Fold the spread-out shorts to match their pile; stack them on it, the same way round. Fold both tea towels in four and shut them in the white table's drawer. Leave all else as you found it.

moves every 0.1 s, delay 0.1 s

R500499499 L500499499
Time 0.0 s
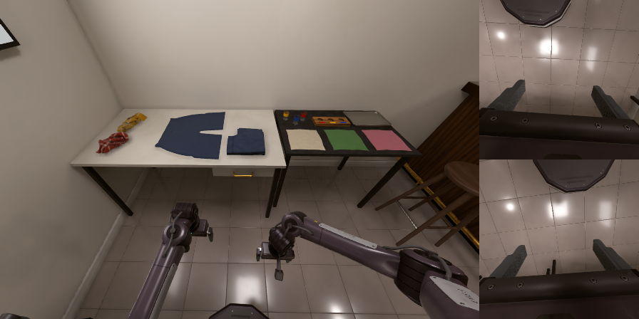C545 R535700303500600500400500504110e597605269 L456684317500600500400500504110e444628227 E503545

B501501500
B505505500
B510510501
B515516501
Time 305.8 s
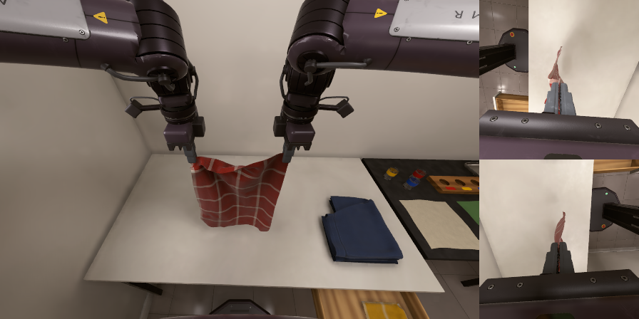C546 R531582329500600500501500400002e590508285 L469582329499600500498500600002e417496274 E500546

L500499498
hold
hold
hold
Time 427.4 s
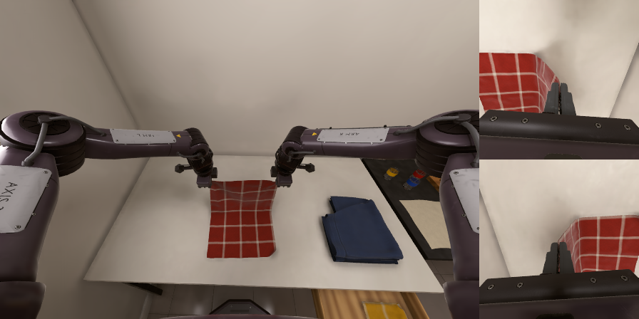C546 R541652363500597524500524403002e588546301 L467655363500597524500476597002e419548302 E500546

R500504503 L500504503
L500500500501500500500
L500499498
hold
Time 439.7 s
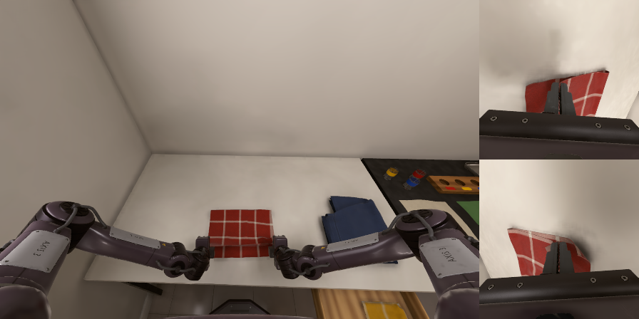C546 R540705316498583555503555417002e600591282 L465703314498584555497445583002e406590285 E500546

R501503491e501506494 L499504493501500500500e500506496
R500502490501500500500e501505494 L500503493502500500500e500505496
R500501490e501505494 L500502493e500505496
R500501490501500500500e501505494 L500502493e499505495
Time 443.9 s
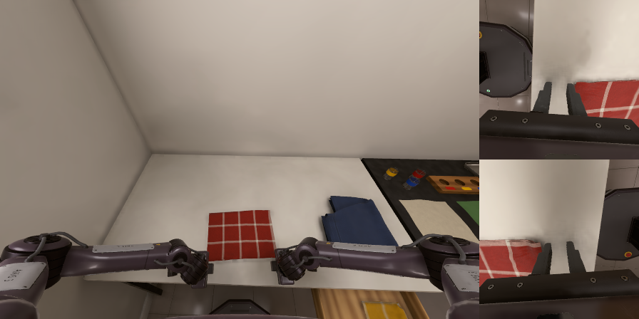C546 R541706295499598518503518402024e607595271 L465706291500598518497482598024e398598270 E500546

R499486498496500500500 L500487498496500500500
R500484498496500500500 L500484499496500500500
R500482499497500500500 L500482499497500500500e499494506
R500482499497500499500 L500482498497500500500
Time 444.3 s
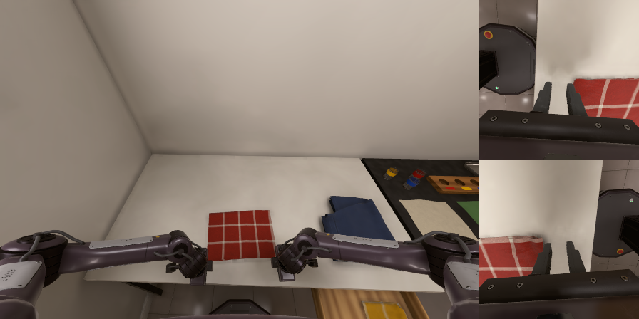C546 R540701294499599512504512401024e608594272 L465701291500599512497488599024e397596270 E500546

R500484499497500499500 L500484498497500500500
R500488498497500500500 L500488498497500500500
R500493499 L500494499
hold
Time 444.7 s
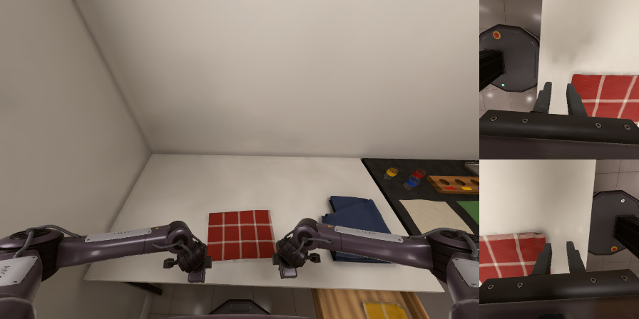C546 R541694294500600507503507400024e608592272 L465694290500600507497493600024e396594272 E500546

L500499499
R500500499
R500499500500499500536e499497504 L500499499500500500536
R500497506500497500500 L502498500500503500500
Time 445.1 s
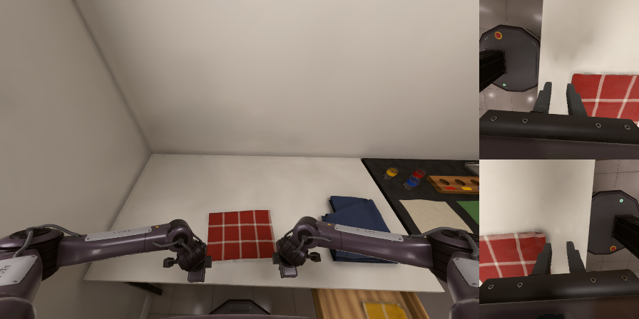C546 R541693294500600507504507400024e608592273 L465693290500600507497493600024e396594272 E500546

R499494514500493500500 L505496502500506500500
R499492521499488499500 L507494504499510500500
R499489527499485499500 L509491505499513501500
R497487530499484500500 L510490504499514501500
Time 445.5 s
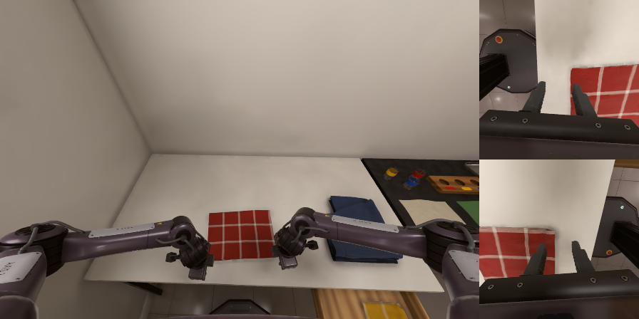C546 R540690302500600506517506402048e607590276 L468691292500600506508494599051e398594274 E500546

R496487530499483500500 L511490504499514500500
R495488528499483499500 L511491504498514500500
R493488526499483499500 L511490505498514501500
R492488525499484499500 L511490505499514501500
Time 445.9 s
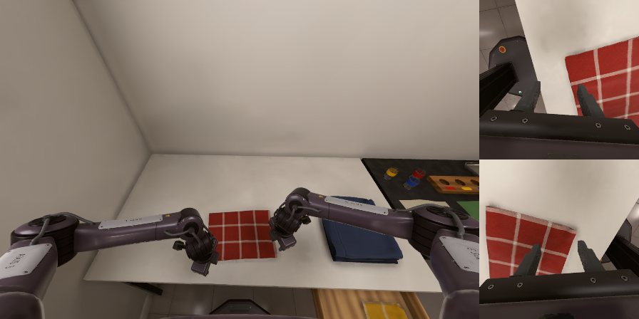C546 R538685315499600504542504409060e602587283 L473687294501600504530496595060e401593279 E500546

R492489524499484499500 L511490504499514500500
R492489523499483499500 L511490504499514500500
R491488522499483499500 L512490505499515501500
R490488520499484500500 L512490505499515501500
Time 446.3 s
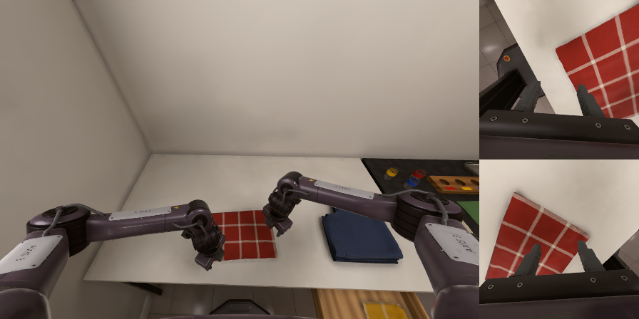C546 R535680326500600502564502423060e596584290 L477683297501600502550498587060e406592283 E500546

R490489518499484500500e482490516 L513490504499514500500e515489517
R490490517499484499500 L513490505499514500500e516483520
R488490517500484499500 L513489506500516500500e516482519
R486490516500485500500 L513489505500517500500e516482518
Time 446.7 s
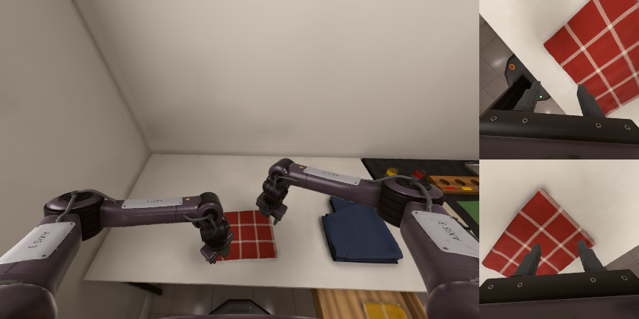C546 R530676334500600500581500441060e588580296 L483679299500600500568500573060e412588290 E500546

R484489515500485500500 L514489504500516500500e517485515
R482489515500485500500 L514489505500516500500e517485514
R480490514500485500500 L514489505500517500500e518483514
R479490513500485500500 L515489505500517500500e517487511
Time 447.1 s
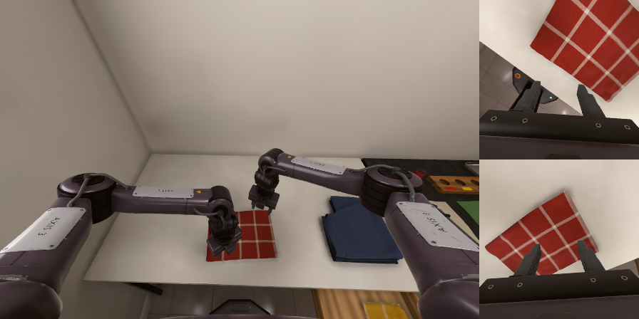C546 R522672341500600500592500461060e580577301 L489674302500600500584500554060e419580297 E500546

R477490513501485500500 L516488505500516500500e517489509
R475491512501485500500 L516488505500516500500e518485510
R474491511500484500500 L515488505500517500500e519482510
R474490510500484500500 L516488505500517500500e519482509
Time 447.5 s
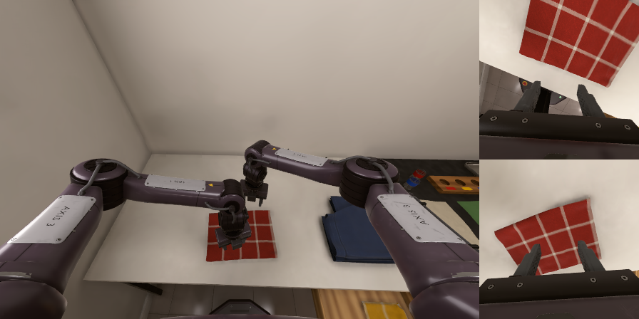C546 R512668347500600500599500484060e569574304 L496669305500600500595500531060e427574302 E500546

R474491508501486500500 L516489505500516500500e517488506
R478492506501489500500 L513491504500513500500
R484494503500491500500 L510493502500509500500
R491497500 L505496500500505500500
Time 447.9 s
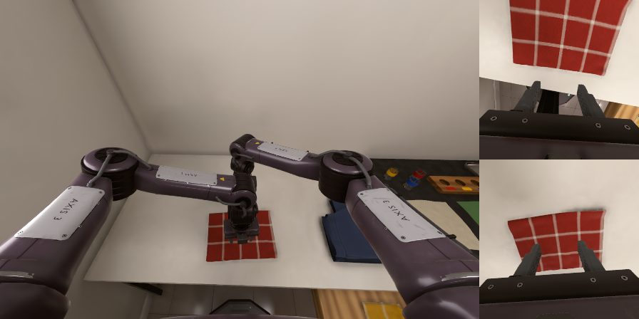C546 R502665351500600500600500504060e556571306 L502665307500600500600500509060e434569305 E500546

L502498500
R501499499
hold
hold
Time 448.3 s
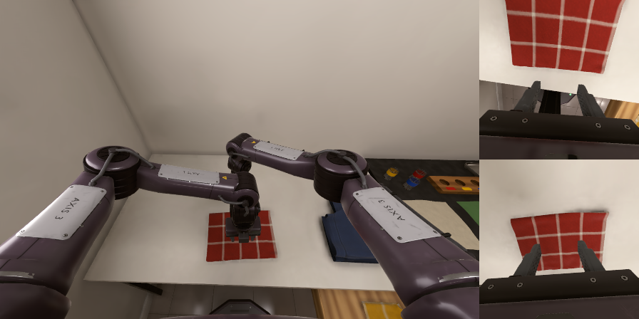C546 R500665351500600500600500506060e553570306 L503665307500600500600500506060e436568305 E500546

hold
hold
R501499498
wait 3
R500501498 L500501499
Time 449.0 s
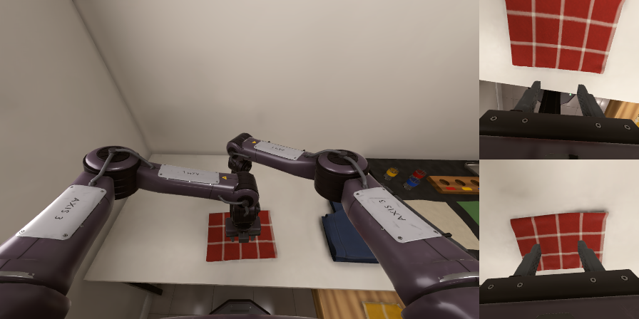C546 R500665351500600500600500506060e553570306 L503665307500600500600500506060e435568305 E500546

R500505498e497507500 L500506499e500506500
R501511498e498514500 L500512498e500513500
R501517499e498519500 L500517499e500518500
R500523499e496523499 L500522499e500522500
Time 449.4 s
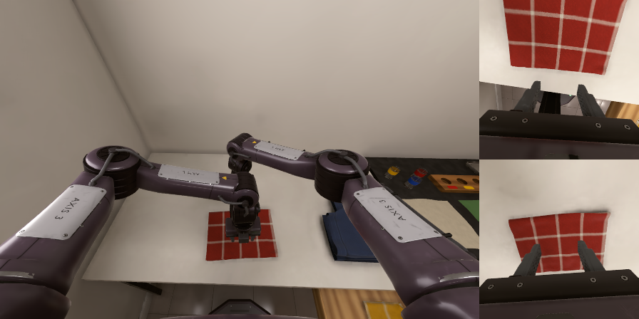C546 R500664351500600500600500506060e553569306 L503665307500600500600500506060e436567305 E500546

R500527499e495526499 L500527499e501526499
R500525498e496525499 L500526499e501525499
R501523498e496523499 L500524499e500523500
R501521498e497522499 L500521499e500521500
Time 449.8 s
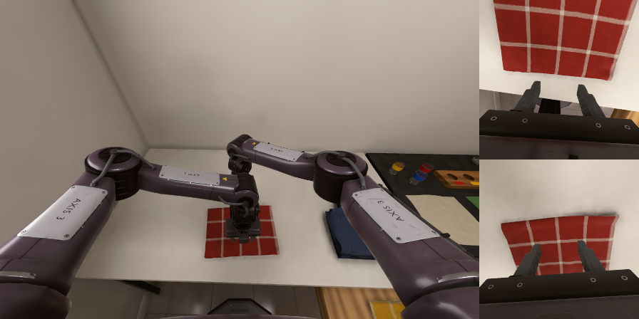C546 R500666351500600500600500506060e553570306 L503666307500600500600500506060e436568305 E500546

R500520498e497521500 L500519498e500521500
R500519498e497521500 L500519499e499521500
R500521499e497523500 L500521499e500522500
R501521499e497523499 L500522499e500522500
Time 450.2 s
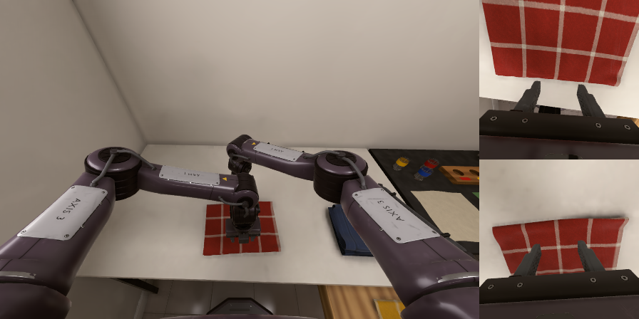C546 R500666351500600500600500506060e553570306 L503666307500600500600500506060e436567305 E500546

R501520498e497522499 L500521499e500522500
R500518498e497520500 L500519499e500520500
R500518499e497520500 L500517499e499519500
R500514499e499519501 L500514499e499518501
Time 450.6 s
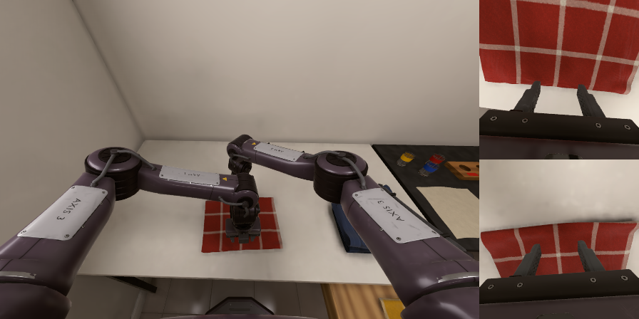C546 R500666351500600500600500506060e553571306 L503666307500600500600500506060e436569305 E500546

R501508499e499512500 L500508499e499511500
hold
R500499498
hold
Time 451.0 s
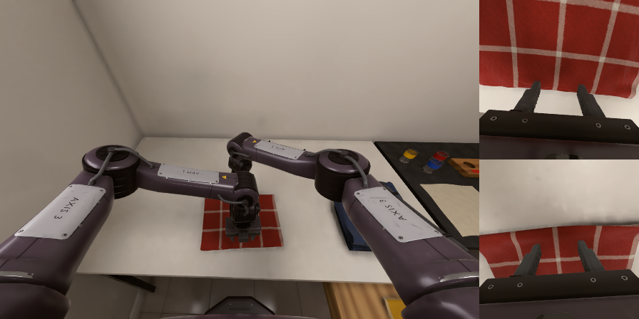C546 R501664351500600500600500506060e553570306 L503664307500600500600500506060e435568305 E500546

hold
hold
R500502499 L500503500
R500505499 L500506500
R500509499 L499509499
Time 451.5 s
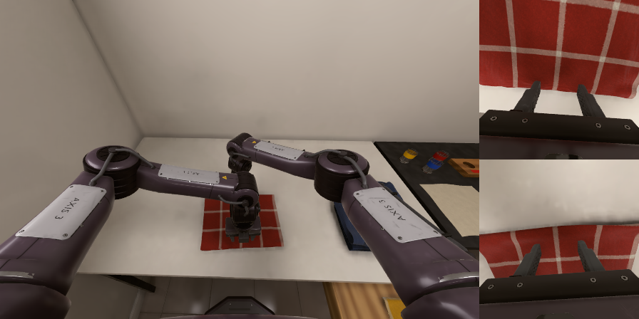C546 R500665351500600500600500506060e553570306 L503665308500600500600500506060e436568305 E500546

R500511500 L498511499
R500512499 L498512500
R500512499 L499512501
R500510500 L500510500501501499500
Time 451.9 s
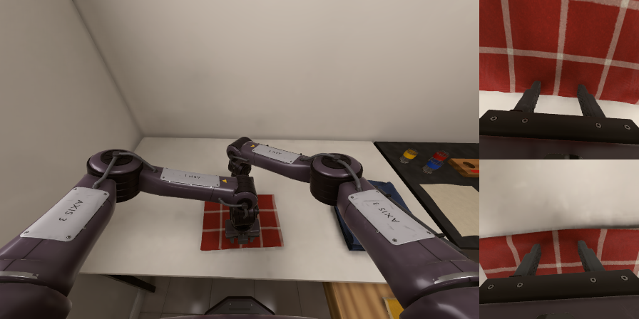C546 R500670351500600500600500506060e551573305 L503670308500600500600500506060e436570305 E500546

R500506499 L500507499
R500503498 L500503499500500500500
hold
hold
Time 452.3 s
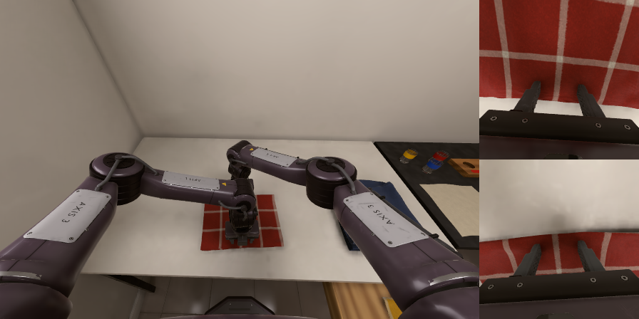C546 R500673352500600500600500506060e549574305 L503673308500600500600500506060e436572304 E500546

hold
R501500498500500500497 L499501499500500500497
L500501499500500500496
R500501499 L500501499500500500508
R500501499500500500508
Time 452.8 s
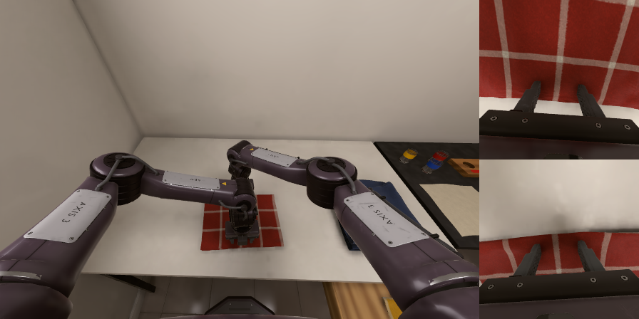C546 R500673352500600500600500506060e549574305 L503673308500600500600500506060e436572305 E500546

L499501499500500500497
R501501498500500500497
hold
hold
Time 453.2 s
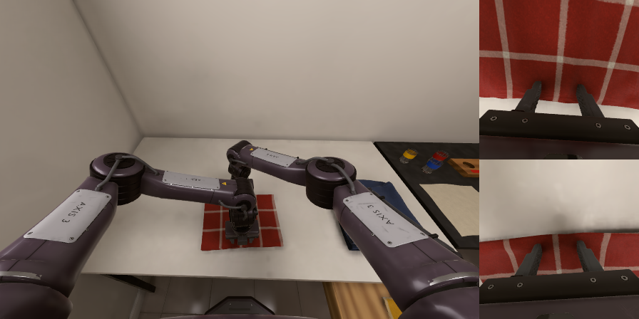C546 R500673352500600500600500506057e549574305 L503673308500600500600500505058e436572305 E500546

R501501498500500500508
R501501498500500500497 L500501499501500500497
hold
L500501499500500500497
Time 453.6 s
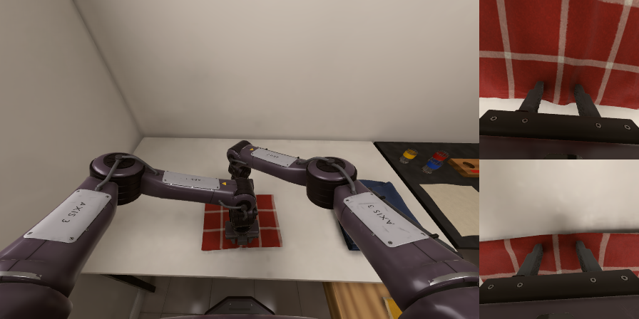C546 R500673352500600500600500506054e549574305 L503673308500600500600500505051e436572305 E500546

R501501498500500500508
L500501499500500500497
R501501499500500500497
L500501499500500500497
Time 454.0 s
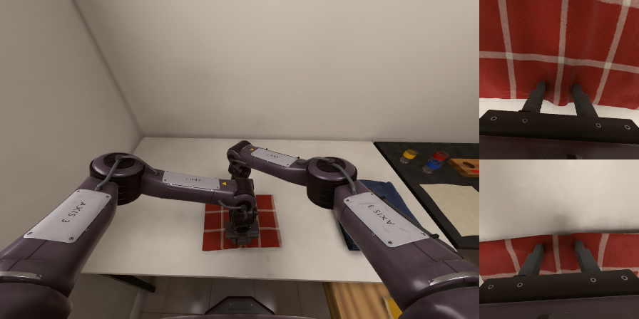C546 R500673352500600500600500506051e549574305 L503673308500600500600500505045e436572305 E500546

hold
L500501499500500500497
hold
R500501498500500500497 L500501499500500500497
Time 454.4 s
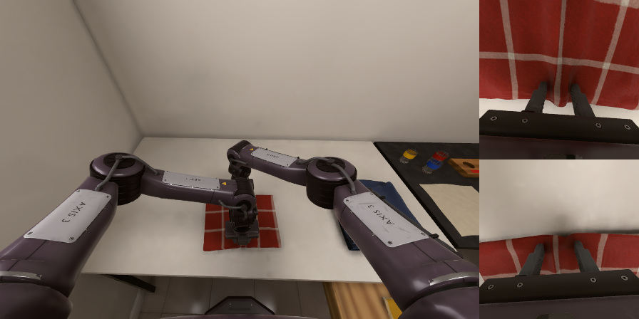C546 R500673352500600500600500506049e549574305 L503673309500600500600500505039e436572305 E500546

hold
R501501498500500500497 L500501498500500500497
hold
R501501498500500500497 L500501499500500500497
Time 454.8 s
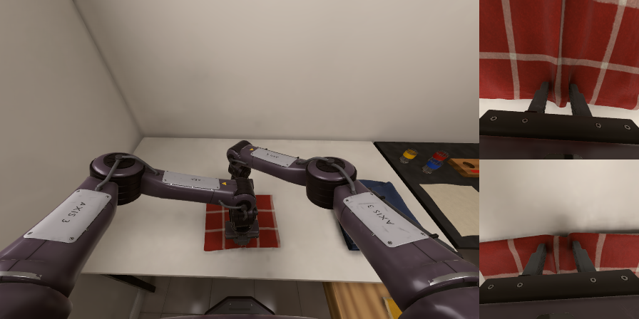C546 R500673352500600500600500506043e549574305 L503673308500600500600500505034e436572305 E500546

hold
R501501498500500500497 L500501499500500500497
hold
R500501498500500500497 L499501499500500500497
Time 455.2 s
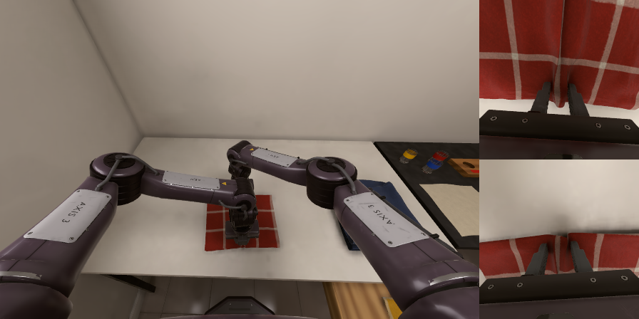C546 R500673352500600500600500506037e549574305 L503673309500600500600500505028e436572305 E500546

hold
R501501498500500500497 L500501498500500500497
hold
R501501499500500500497 L500502499500500500497
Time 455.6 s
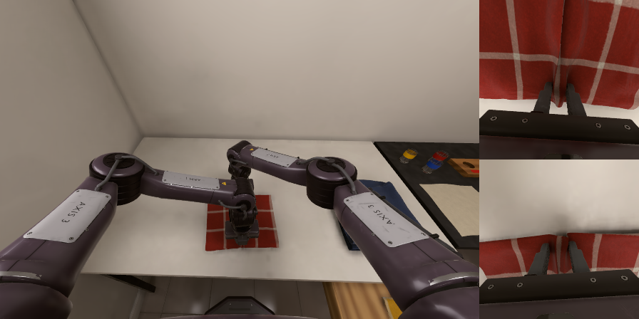C546 R500673352500600500600500506032e549574305 L503673308501600500600499505023e436572305 E500546

hold
R500501498500500500497 L499501499500500501497
hold
R501501498500500500497 L500502499500499500497
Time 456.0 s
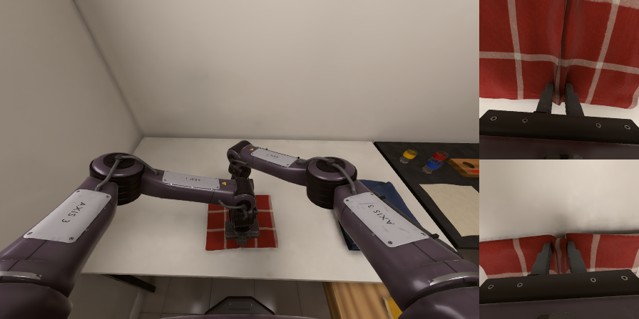C546 R500673352500600500600500506026e549575305 L503673309500600500600500505018e436572305 E500546

hold
R501501499500500500497 L500501498500500500497
hold
R501501498500500500497 L500502498500500500497
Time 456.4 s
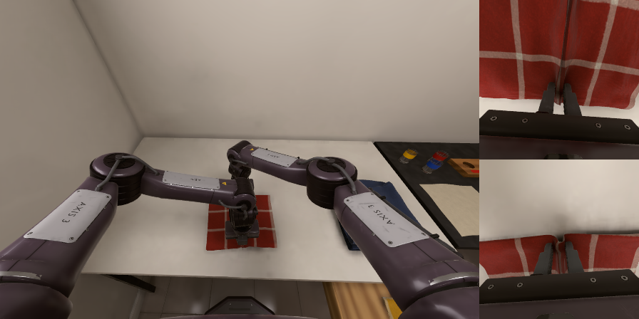C546 R500673352500600500600500506020e549575305 L503673309500600500600500506013e436572305 E500546

hold
R500501499500501500497
hold
R501501498500500500497
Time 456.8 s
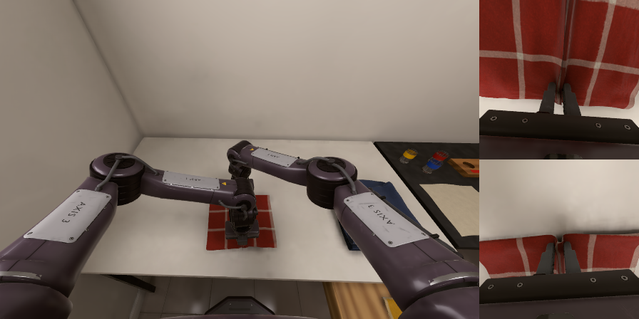C546 R500673352500600500600500506015e549575305 L503673309501600500600499506012e436572305 E500546

hold
R501501499500500500497
hold
R501501498500500500497
